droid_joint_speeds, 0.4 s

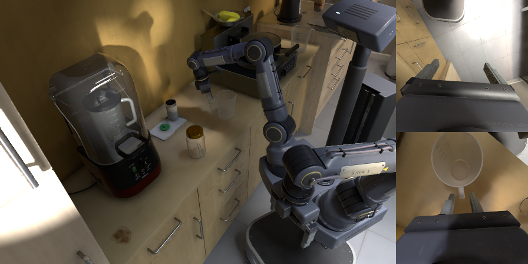R joints 60 7 1 85 -18 83 -30, 193 -573 113, -22 11 -97, 42 91 0, 36. L joints -13 4 4 84 -20 97 16, 384 226 263, 0 0 -100, 0 100 0, 110. Torso joints 397. Base. Camera 732 514 957, -29 -70 -66, -89 44 -8

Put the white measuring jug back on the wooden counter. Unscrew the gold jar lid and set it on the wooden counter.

[-0.05, -0.08, -0.03, -0.18, 0.17, 0.27, 0.59, 0.11, -0.05, -0.02, 0.05, 0.02, -0.02, -0.05, -0.06, 0.36, 0.000, 0.000, 0.000, 0.000]
